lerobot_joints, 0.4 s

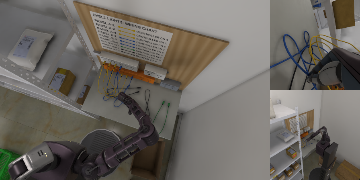R joints 107 46 -143 103 -11 5 55, 524 -142 924, 53 2 -85, -3 100 0, 0, tips 14 34 106, 15 45 106, 5 37 54, -8 34 49, -17 33 44. Torso joints 696. Base. Camera 250 -314 1977, 31 10 -94, 31 -95 1
{"j1.pos": 107.5, "j2.pos": 46.0, "j3.pos": -142.8, "j4.pos": 103.2, "j5.pos": -11.3, "j6.pos": 5.0, "j7.pos": 55.3, "grip.pos": 0, "thumb_x.pos": 13.6, "thumb_y.pos": 34.1, "thumb_z.pos": 105.7, "index_x.pos": 14.8, "index_y.pos": 45.4, "index_z.pos": 106.2, "middle_x.pos": 5.1, "middle_y.pos": 36.5, "middle_z.pos": 54.3, "ring_x.pos": -7.8, "ring_y.pos": 33.5, "ring_z.pos": 49.4, "little_x.pos": -17.4, "little_y.pos": 33.0, "little_z.pos": 44.3, "t1.pos": 695.9, "forward.pos": 0.0, "left.pos": 0.0, "turn_left.pos": 0.0}

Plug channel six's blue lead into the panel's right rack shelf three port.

{"j1.pos": 122.9, "j2.pos": 48.6, "j3.pos": -147.3, "j4.pos": 107.3, "j5.pos": -27.5, "j6.pos": 12.7, "j7.pos": 77.2, "grip.pos": 0, "thumb_x.pos": 13.6, "thumb_y.pos": 48.1, "thumb_z.pos": 100.9, "index_x.pos": 16.5, "index_y.pos": 30.0, "index_z.pos": 100.2, "middle_x.pos": 4.9, "middle_y.pos": 37.6, "middle_z.pos": 52.7, "ring_x.pos": -8.8, "ring_y.pos": 34.5, "ring_z.pos": 47.4, "little_x.pos": -17.3, "little_y.pos": 33.8, "little_z.pos": 43.3, "t1.pos": 695.3, "forward.pos": 0.0, "left.pos": 0.0, "turn_left.pos": 0.0}
